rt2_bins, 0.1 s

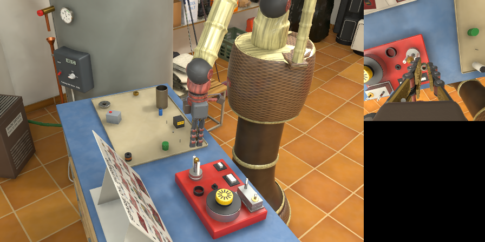R 458 487 185, 1 -1 -100, 7 -100 1, 13. Base. Camera 685 1513 997, -14 -81 -57, -99 15 2

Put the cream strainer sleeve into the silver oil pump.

0 117 143 130 128 128 128 241 128 128 128
